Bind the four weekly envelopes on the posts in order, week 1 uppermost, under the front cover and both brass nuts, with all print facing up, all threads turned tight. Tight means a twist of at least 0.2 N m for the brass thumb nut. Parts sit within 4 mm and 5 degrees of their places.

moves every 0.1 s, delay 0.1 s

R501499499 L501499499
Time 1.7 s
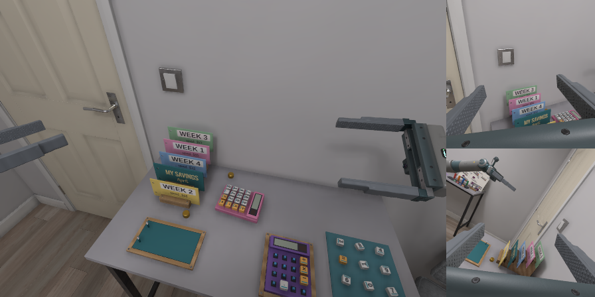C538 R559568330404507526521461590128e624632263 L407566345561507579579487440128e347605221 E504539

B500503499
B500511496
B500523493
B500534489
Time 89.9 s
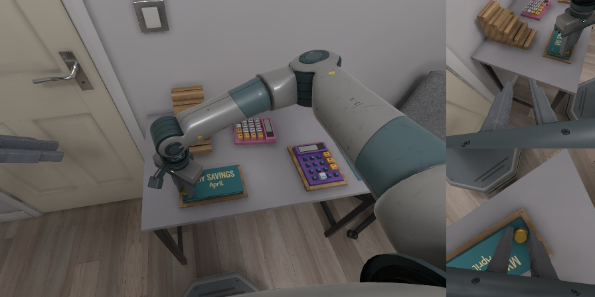C553 R471656327500600500426500567025e550571353 L400606330554571545564500424030e338580222 E490553

R501499500500576500500
R501499500500576500500
R501499499500576500500
R501499499501576500500
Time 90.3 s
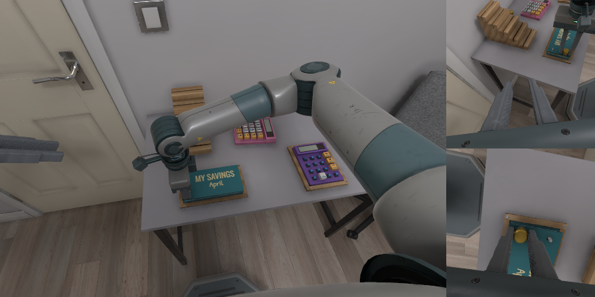C553 R471656328500600500500500600025e552578351 L400606330554571545564500424030e338580222 E490553

R501499499501575500500
R501499499500575500500
R501499499500575500500e503522493
R501499499500576500500
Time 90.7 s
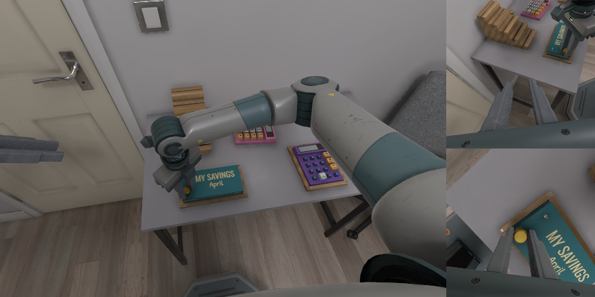C553 R471656328500600500574500567026e553585349 L400606330554571545564500424030e338580222 E490553

R501499499500576500500
R501499499500576500500
R501499499501576500500
R501500499501576500500
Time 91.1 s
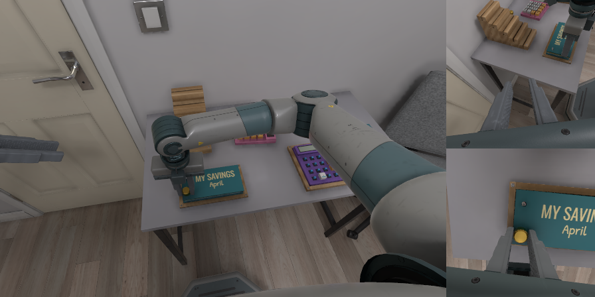C553 R471656328500600499600500491025e554593346 L400606330554571545564500424030e338580222 E490553

R501500499501575500500
R501500499500571500500e499524488
R501500500500552500500
R501500500500530500500
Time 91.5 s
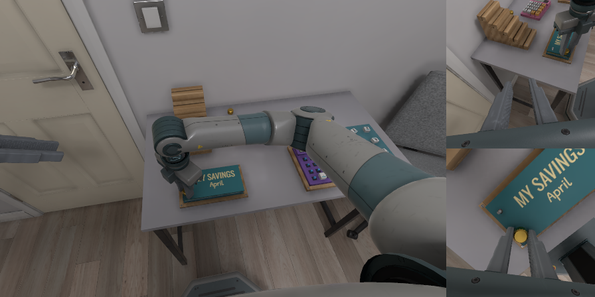C553 R471656328500600500565500424026e554601343 L400606330554571545564500424030e338580222 E490553

hold
hold
hold
hold
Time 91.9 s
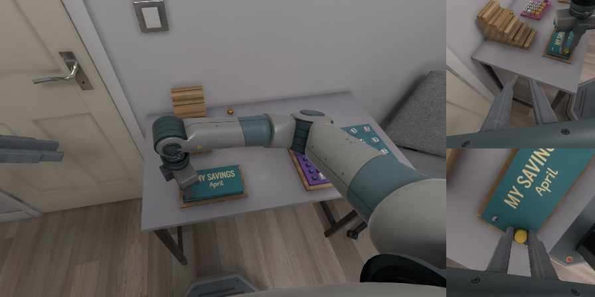C553 R471656328500600500557500418025e554602342 L400606330554571545564500424030e338580222 E490553

R501499499500500500515
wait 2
R501499499
R501497499
R501493499
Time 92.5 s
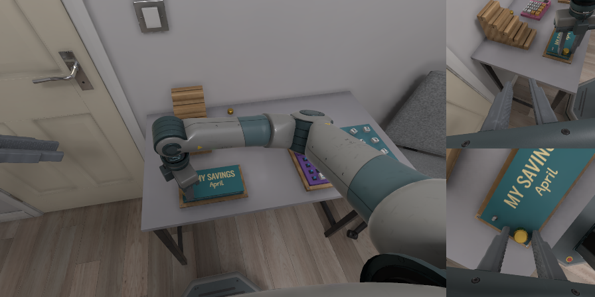C553 R471656328500600500557500418040e554602342 L400606330554571545564500424030e338580222 E490553

R502486503500494501500
R505478508500482501500
R510477518499467501500e512461519
R515482529498454501500e520446524
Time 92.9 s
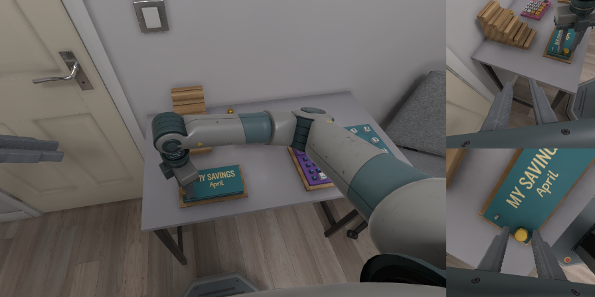C553 R472652329500600500565500424040e555597345 L400606330554571545564500424030e338580222 E490553

R520488540498446501500e526447521
R523493546498442501500e527459514
R525496549497442501500e526469509
R525498550497442501500
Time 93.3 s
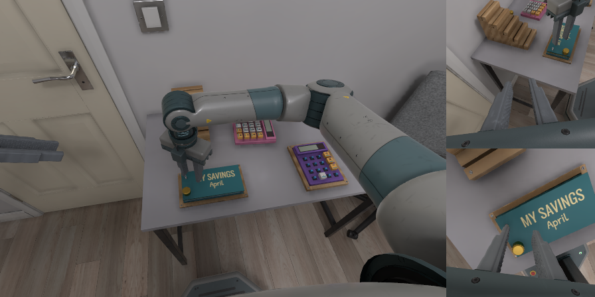C553 R477648341500600497596499472040e563581351 L400605330554571545564500424030e338580222 E490553

R525499550498442501500
R525498550498442500500
R526499550498442500500
R527499552498442499500
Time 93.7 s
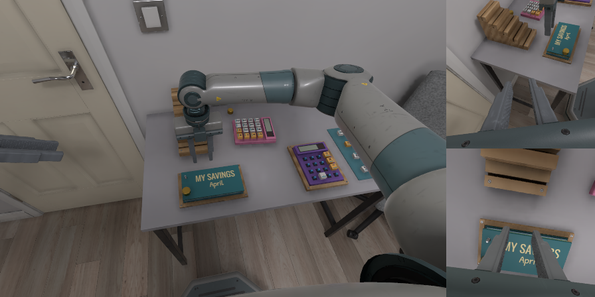C553 R485648358502600495594500535040e568575352 L400605330554571545564500424030e337580222 E490553

R527499553499441499500
R527499553499440499500
R527499553499440498500
R527499554500440498500
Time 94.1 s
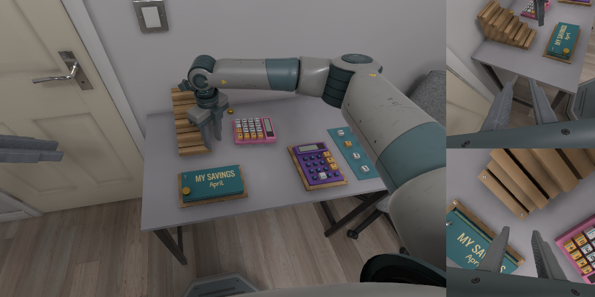C553 R493648375507600495554500584040e569570353 L400605330554571545564500424030e337580222 E490553

R527498555500439498500
R527499556500438498500
R527498557501438498500
R527499557502438498500
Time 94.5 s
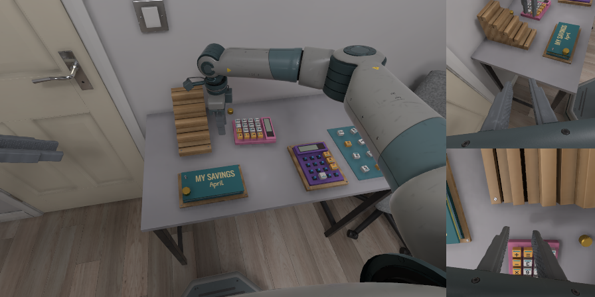C553 R500648390510599500498501600040e569567353 L400605330554571545564500424030e337580221 E490553

R525500556502438498500
R519501555502439498500
R514503552503439498500
R507505546503439498500
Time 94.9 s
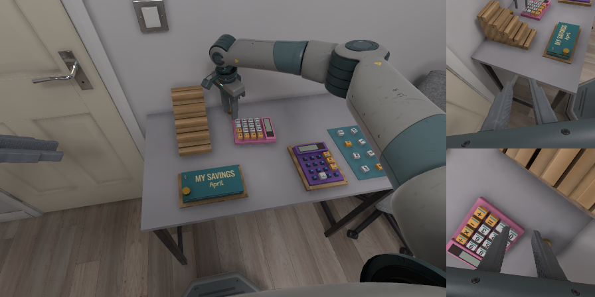C553 R509648411509599509430500571040e568565354 L400605330554571545564500424030e337580221 E490553

R501507540504438499500
R496507532503441499500
R496506524503447500500
R496504517503458500500
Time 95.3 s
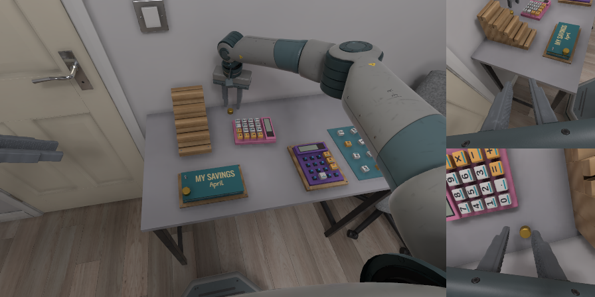C553 R509651423502599515401500512040e566566354 L400605330554571545564500424030e337579221 E490553

R498502509502474500500
hold
hold
hold
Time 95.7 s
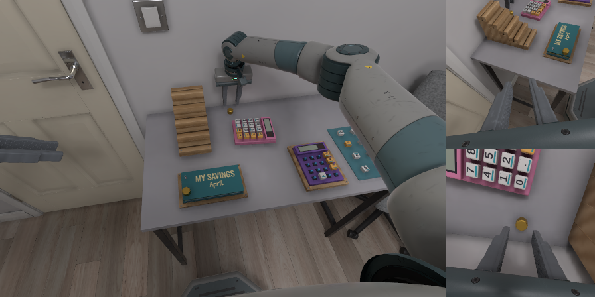C553 R508652427497599517401500483040e566567353 L400605330554571545564500424030e337579221 E490553

hold
R501505499
R502511499
R501521499
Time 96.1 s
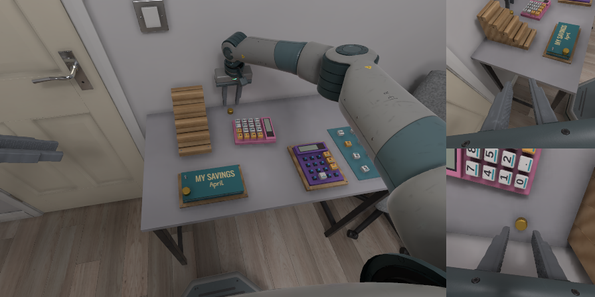C553 R508653427497599517402500483040e566568353 L400605330554571545564500424030e337579221 E490553

R501527500
R500527500
R501522499
R501513499
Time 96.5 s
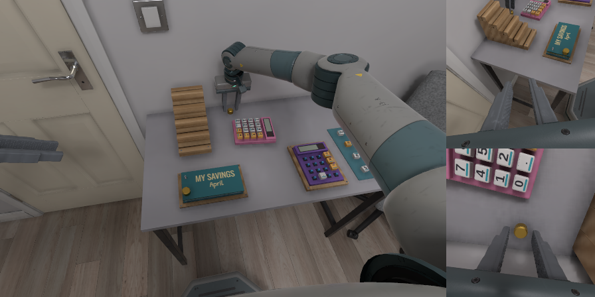C553 R507662427497599517401500483040e563573353 L400605330554571545564500424030e337579221 E490553

hold
hold
R501500499
hold
hold
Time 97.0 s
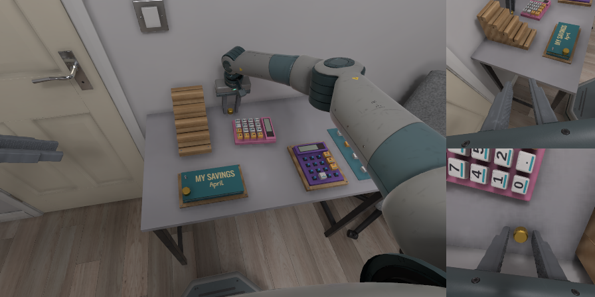C553 R508663427497599517401500483040e562574352 L400605330554571545564500424030e337579221 E490553

R501499499500499500460
hold
hold
hold
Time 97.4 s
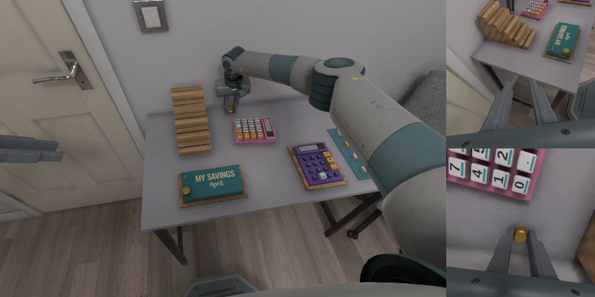C553 R508663427497599517402500482025e562574352 L400605330554571545564500424030e337580221 E490553

R501495499
R501489499
R500476496500498501500
R498461492500494501500
R492456479500488500500
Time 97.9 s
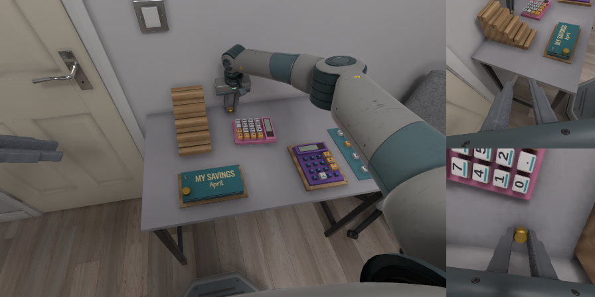C553 R507660427497598517402500481025e565571353 L400605330554571545564500424030e337579221 E490553

R483464460500481500500
R475479443500475500500
R471490433499472500500
R469495430499472500500
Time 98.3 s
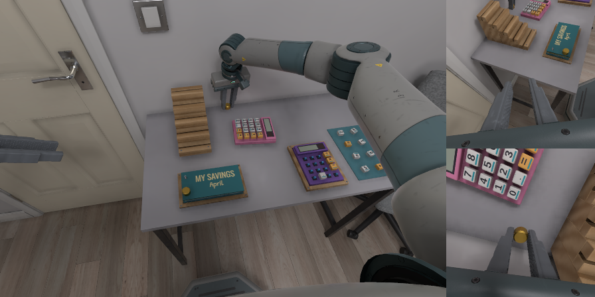C553 R502649415494598517408501461025e574565353 L400605330554571545564500424030e337580221 E490553

R469497428499472500500
R468499427499472500500
R468499427499471500500
R468499427499471500500
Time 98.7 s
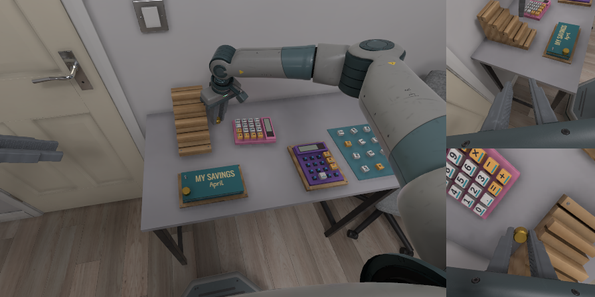C553 R491648392489598514424501435025e577564353 L400605330554571545564500424030e337580221 E490553

R469498427499471501500
R469498427499471501500e486500502
R469498427499471501500e479498503
R469498428499471500500e475500503
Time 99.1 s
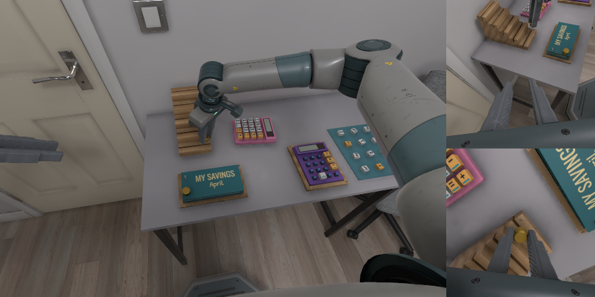C553 R481648370485598510449501414025e573564353 L400605330554571545564500424030e337579222 E490553

R469499428499472500500e471502503
R472501435499474500500
R478506447500478500500
R486509464500485500500
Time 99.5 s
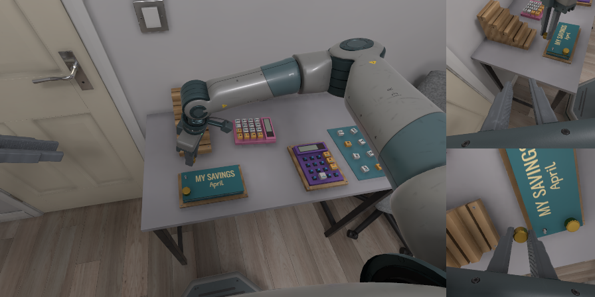C553 R471648348483598504477500403025e564565354 L400606330554571545564500424030e337580222 E490553

R493510480
R498507491
hold
R501501499500499500500
